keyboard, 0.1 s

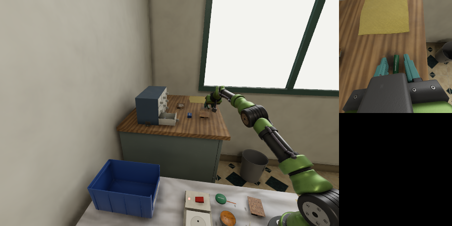R 285 384 967, -5 69 72, 100 3 5, 40. Camera 405, 0 42 91, 100 0 0

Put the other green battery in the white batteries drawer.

> x40
